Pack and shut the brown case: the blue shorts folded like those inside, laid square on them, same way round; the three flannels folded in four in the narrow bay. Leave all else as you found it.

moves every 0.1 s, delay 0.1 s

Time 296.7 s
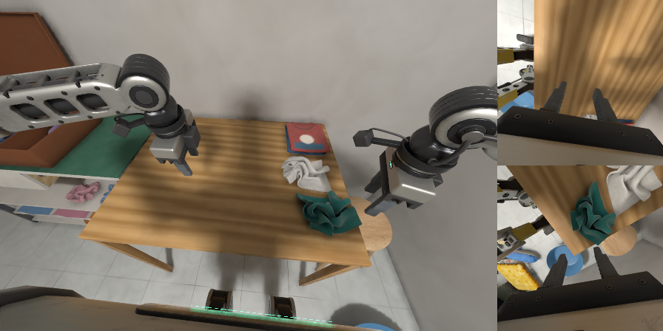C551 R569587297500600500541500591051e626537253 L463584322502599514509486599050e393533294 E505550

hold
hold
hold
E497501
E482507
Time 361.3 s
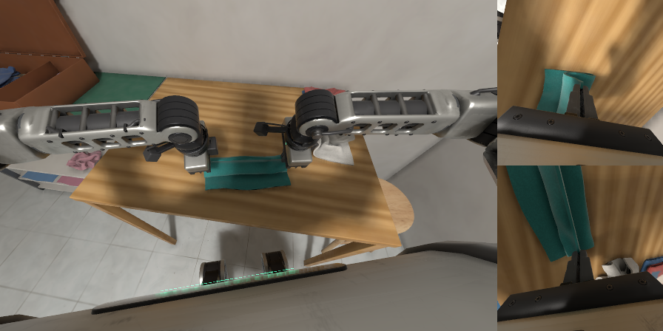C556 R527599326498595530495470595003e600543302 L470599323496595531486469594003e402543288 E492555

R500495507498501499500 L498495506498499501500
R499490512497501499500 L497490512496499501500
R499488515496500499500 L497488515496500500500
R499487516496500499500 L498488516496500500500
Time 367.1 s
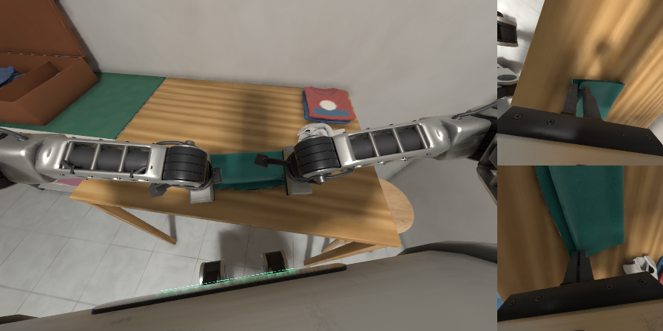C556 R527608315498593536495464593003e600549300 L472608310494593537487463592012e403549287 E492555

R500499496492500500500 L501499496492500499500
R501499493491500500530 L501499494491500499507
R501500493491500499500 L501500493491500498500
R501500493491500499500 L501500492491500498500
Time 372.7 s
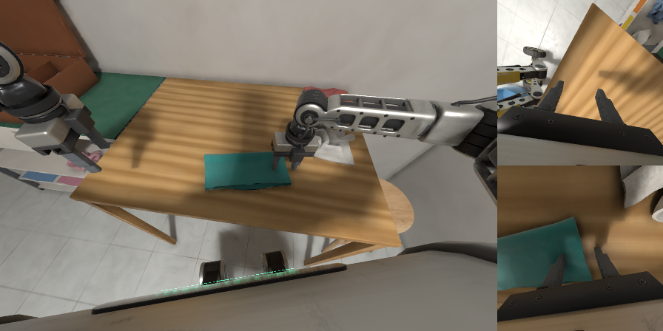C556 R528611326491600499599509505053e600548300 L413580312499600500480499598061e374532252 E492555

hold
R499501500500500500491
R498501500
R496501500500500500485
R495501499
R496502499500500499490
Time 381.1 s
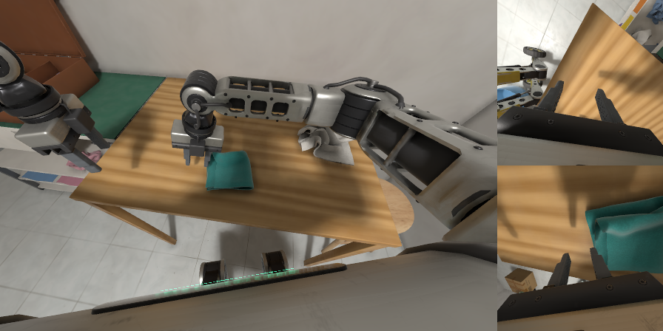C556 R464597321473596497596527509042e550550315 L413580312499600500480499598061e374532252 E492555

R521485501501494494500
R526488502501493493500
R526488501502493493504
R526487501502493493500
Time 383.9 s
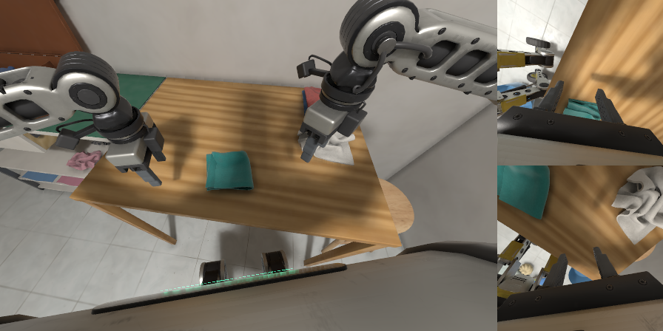C556 R538574311501600501571499570050e606532298 L448587307499600501486499599061e384536271 E492555

R528492488500489500500 L538512501503502500500
R527492488500489500500 L541514501504502500500
R527492488499489499500 L541514502504502500500e529507526
R526492488500489499500 L541514502504503500500
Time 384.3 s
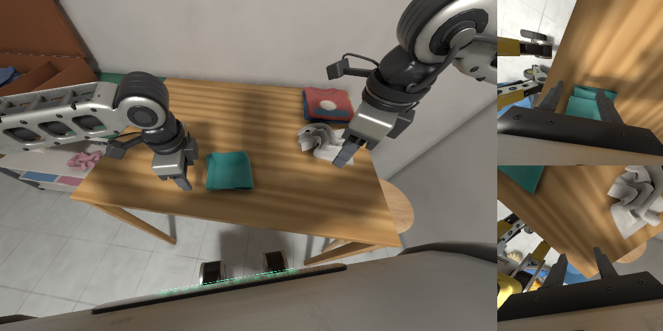C556 R549571306500600500560500580050e617530285 L462592307498600505489495599061e394540283 E492555

R526492488500489500500 L541514502504503500500
R526492487500489500500 L541514502504502500500
R524492488500489500500 L538513502504502500500
R515495493 L523514501
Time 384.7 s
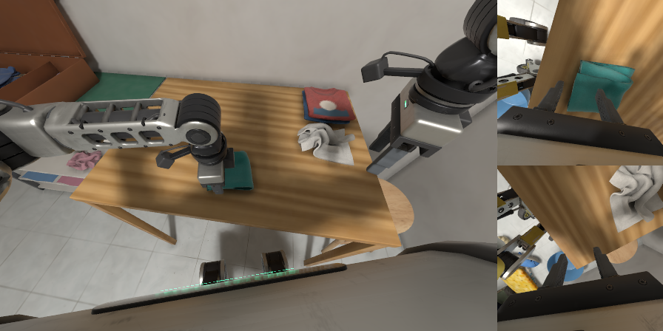C556 R562567300500600501544499590050e624528270 L483599308498599511493489599061e410544293 E492555

L507515500
L499515500
L499515500
L500515500
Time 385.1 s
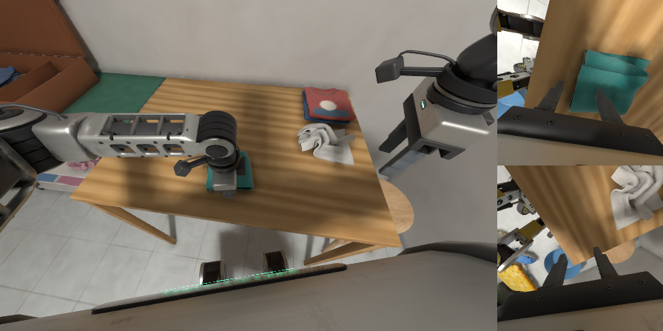C556 R565566299500600501541499591050e626528264 L487605308498599512494488599061e416548295 E492555

L500514500
L500508500
hold
R500500500500499500500
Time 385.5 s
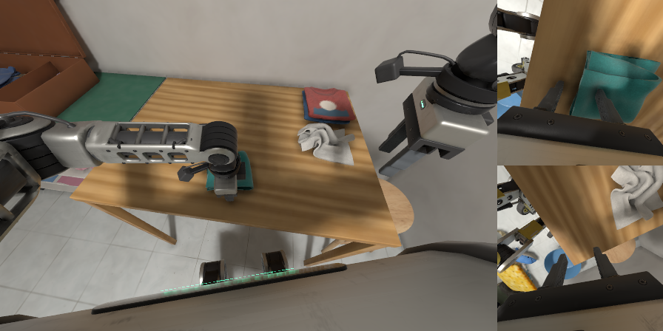C556 R565566299500600501541499591050e626528264 L487610308499599513494487599061e416550294 E492555

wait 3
L500502500
hold
L499502500
hold
L500502500
hold
hold
L499502500500500500487
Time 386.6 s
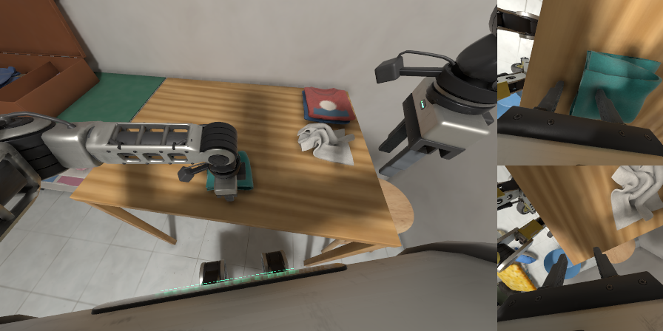C556 R565566299500600501540499592050e626528264 L487611308499599513494487599061e416551294 E492555

L499502502
L499502504499500500477
L499502504
L499503504499500500490
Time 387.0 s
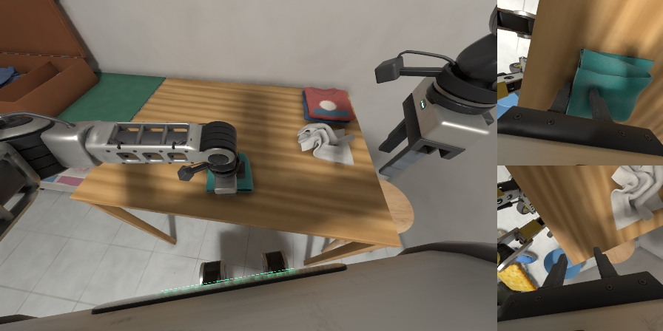C556 R565566299500600501540499592050e626528264 L487610309499599514494486599036e416550294 E492555

L499503505499500500490
L499503505499500500490
L499503506500500500490
L499503505499500500492
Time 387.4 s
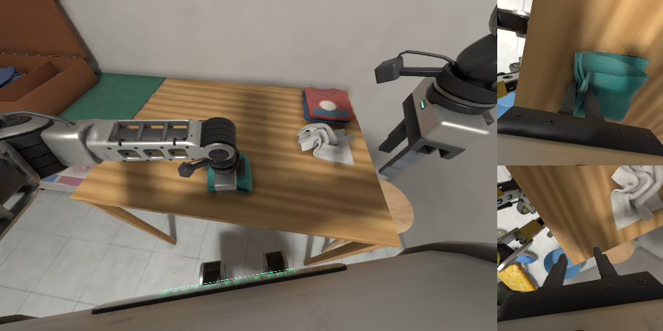C556 R565566299500600501540499592050e626528264 L486610311499599513494487599017e416550294 E492555

L499503504499499500492
L499503502500500501494
L499503501500500501494
L499503500500500500495
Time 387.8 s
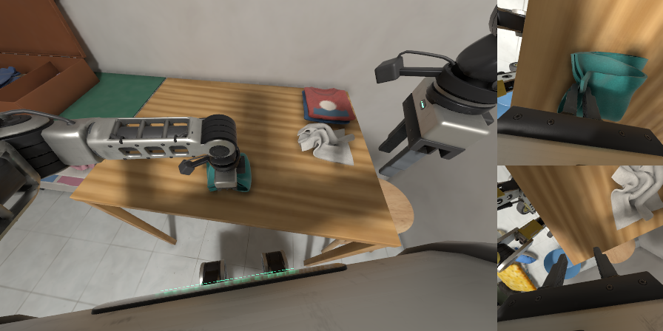C556 R565566299500600501540499592050e626528264 L487610312499599513494487599011e416550294 E492555

L499503500500500500495
L499503501499500500495
hold
hold
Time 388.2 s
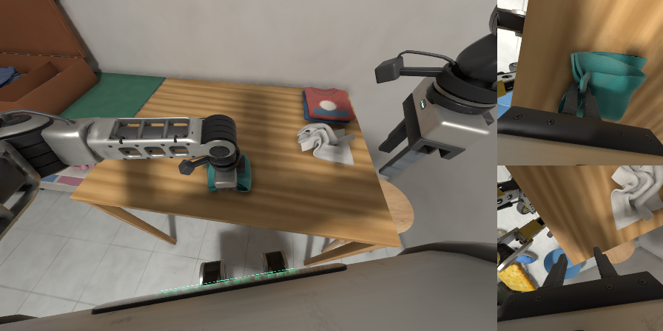C556 R565566299500600501540499592050e626528264 L487610312499599513494487599010e416550294 E492555

L499503500
hold
L499501501501500501500
L498493503503500501500
L498485506505500500500
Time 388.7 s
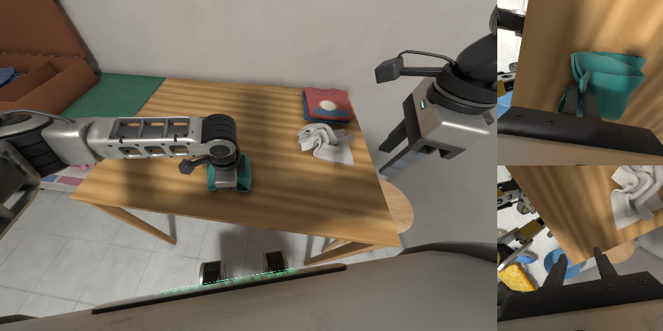C556 R565566299500600501540499592050e626528264 L487610312499599513494487599010e416550294 E492555

L499482508506500500500
L499482509507500501500
L500482510507500501500
L500484509506500500500
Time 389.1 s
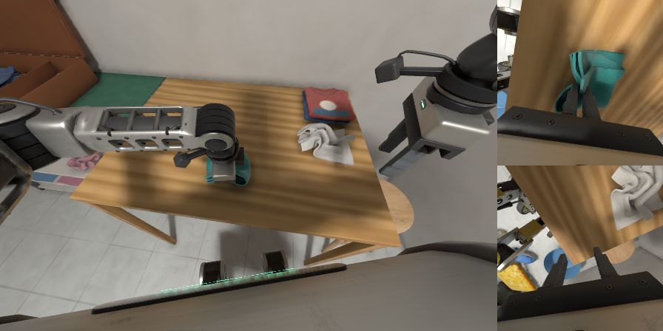C556 R565566299500600501540499592050e626528264 L486603316498598522494478597010e415546295 E492555

L500490505504500500500
hold
hold
hold
L496490506501500500500
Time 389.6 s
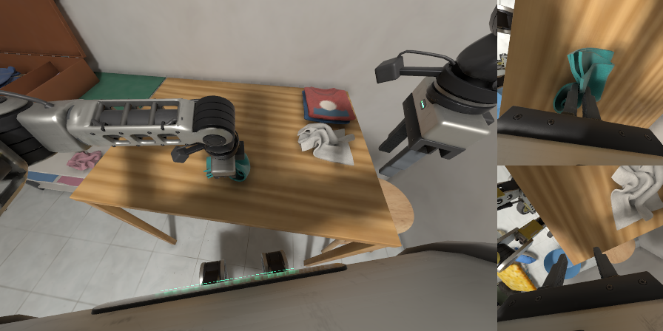C556 R565566299500600501540499592050e626528264 L486598318498596528494472596010e415544296 E492555

L492481512502499500500
L491478513503499500500
L492478513503499501500
L492477513
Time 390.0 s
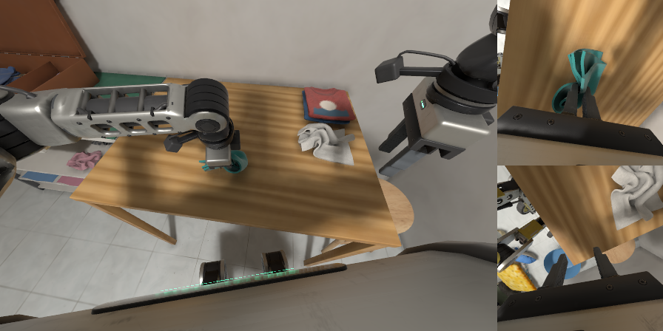C556 R565566299500600501540499592050e626528264 L483592322498595530493470595010e413540295 E492555

L492478513502499500500
L492478513503499500500
L491478513503499500500
L488477510503498500500
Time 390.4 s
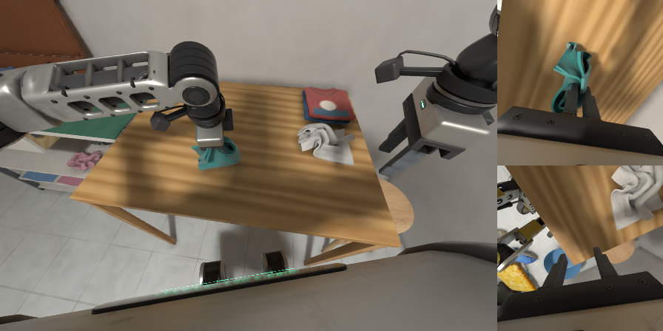C556 R565566299500600501540499592050e626528264 L480583327497594533492467594010e411535295 E492555

L486476506
L485475504502499501500
L485475505503499501500e490485494
L485476505e489486493
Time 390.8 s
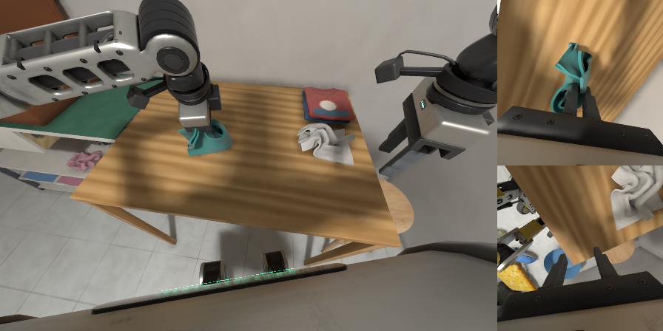C556 R565566299500600501540499592050e626528264 L474571331496593536490463593010e407529293 E492555

L485476504502499500500e490488493
L485476505503499500500e491489493
L485476505503499501500e491489493
L485475505502499501500e492488493
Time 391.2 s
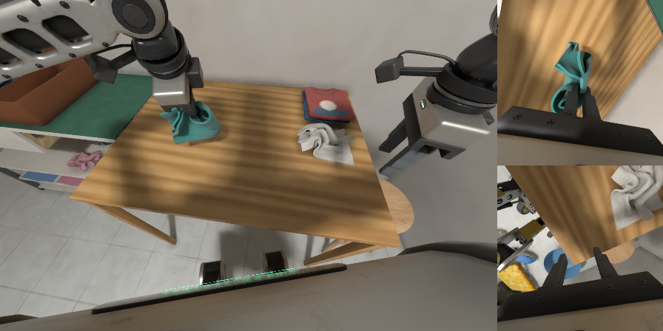C556 R565566299500600501540499592050e626528264 L467560333495592540489460591010e402524290 E492555

L486477504502499500500
L491486502
hold
hold
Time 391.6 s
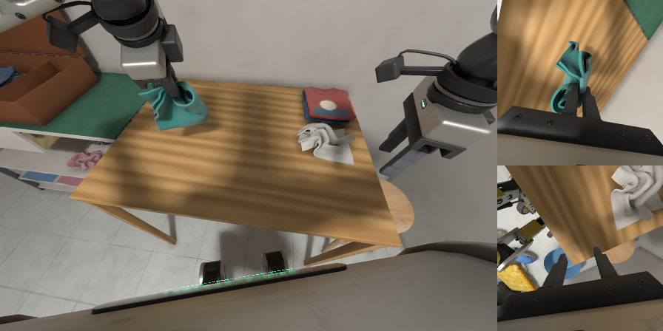C556 R565565299500600501540499592050e626528264 L462551335494591542488458590010e399519287 E492555

hold
hold
hold
hold
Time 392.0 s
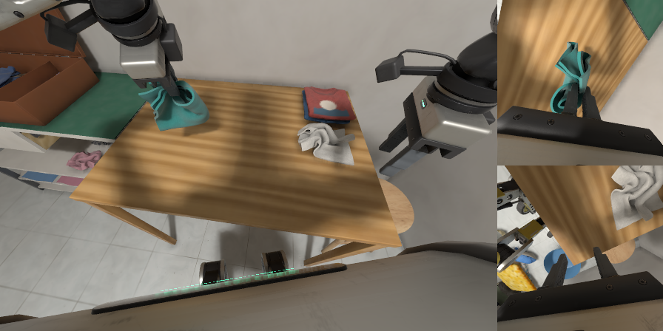C556 R565565299500600501540499592050e626528264 L462550335494591542489458590010e399519287 E492555

hold
hold
hold
hold
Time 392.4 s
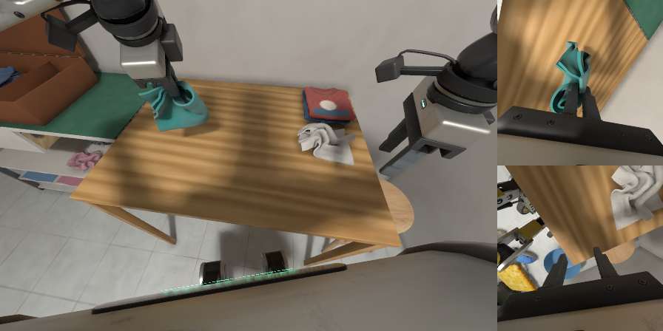C556 R565565299500600501540499592050e626528264 L462551335494591542489458590010e399519287 E492555

hold
hold
hold
hold
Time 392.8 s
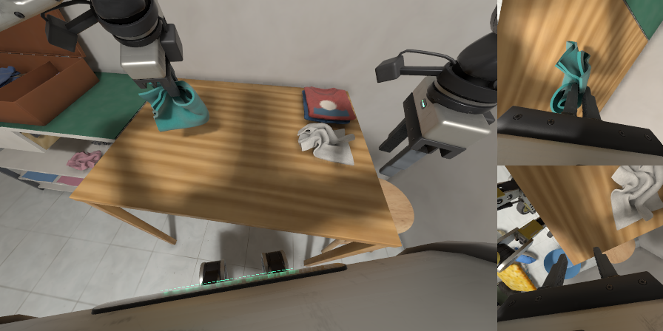C556 R565565299500600501540499592050e626528264 L462551335494591542489458590010e399519287 E492555

hold
hold
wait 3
B498500500
B489500500
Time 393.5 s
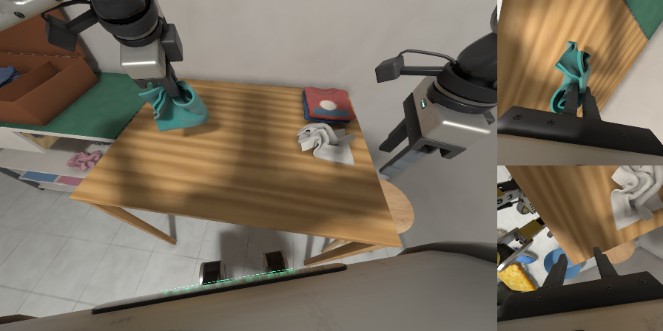C556 R565565299500600501540499592050e626528264 L462551335494591542489458590010e399519287 E492555

L500499500 B475500500
B461500500
B451500500
B445500500
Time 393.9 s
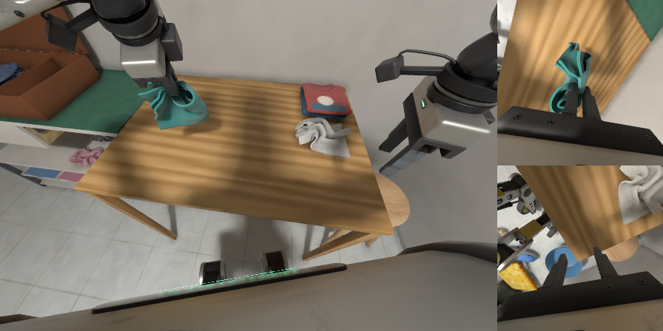C556 R565565298500600500540500592050e626528264 L462551335494591542489458590010e399519287 E492555

B444500500
B449500500
B458500500
B470500499
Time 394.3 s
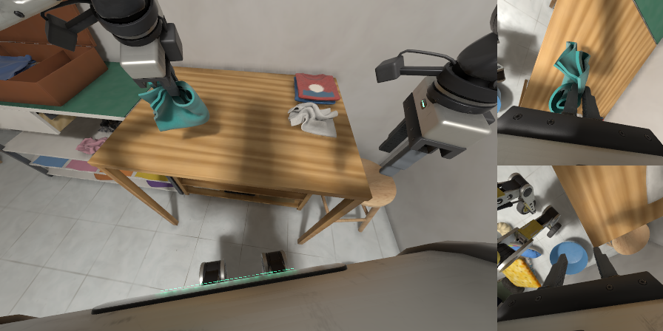C555 R565565299500600501540499592050e626528265 L462550335494590542489457590010e399519288 E492555

B485500500
B497500502
B502500508
B501500516
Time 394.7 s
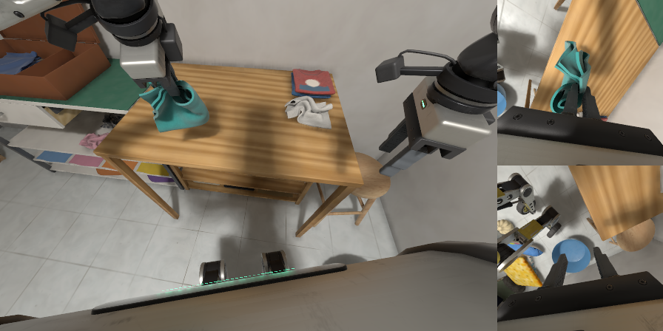C555 R565565299500600501540499592050e626528265 L462550335494590542489457590010e399519288 E492555

B500500525
L499500499 B500500533
R500500501 B500500540
B499500547
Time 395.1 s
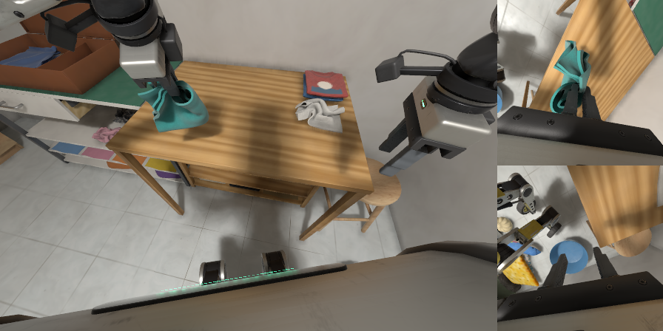C556 R565565299500600501540499592050e625528266 L462550335494590542489457590010e398519286 E492555

B499500553
R499500500 B500500559
B500500564
L499500500500499500500 B500500569
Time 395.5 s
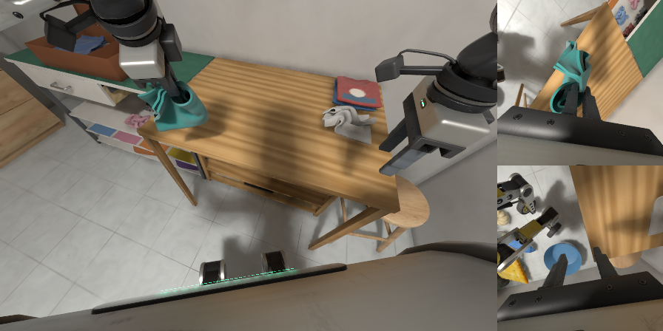C556 R565565299500600501540499592050e626528265 L461550335494590542489457590010e399519287 E492555

B500500573
B500500576
B500500578
B500500580
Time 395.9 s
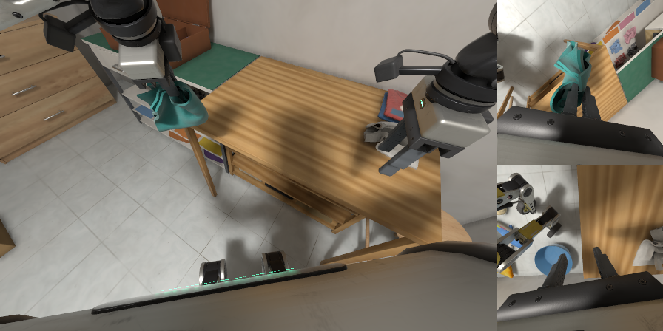C556 R565565299500600500540500592050e625528269 L461551335494590542488457590010e397519284 E492555

B500500581
B500500580
B500500579
B500500577
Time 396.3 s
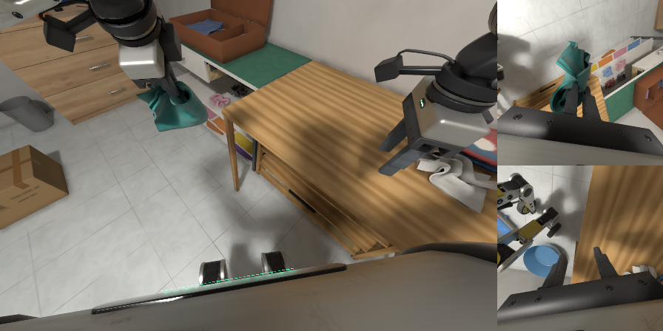C556 R565565299500600500540500592050e626528265 L461550335494590542488457590010e399519287 E492555

B500500575
B500500571
B500500567
B500500562
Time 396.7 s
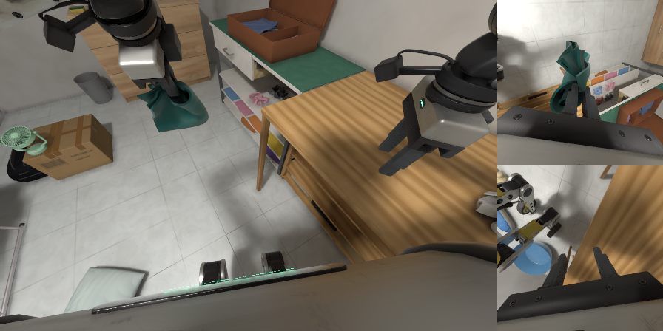C556 R565565299500600500540500592050e625528268 L461550335494590542488457590010e397519284 E492555

B500500557
B500500550
B500500543
L501500500 B500500536
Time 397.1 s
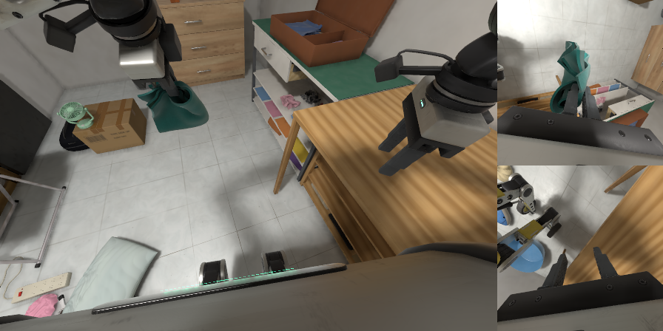C556 R565565299500600500540499592050e626528265 L461551335494590542488457590009e399519287 E492555

B500500529
B500500521
R501500499 B500500513
L501500501
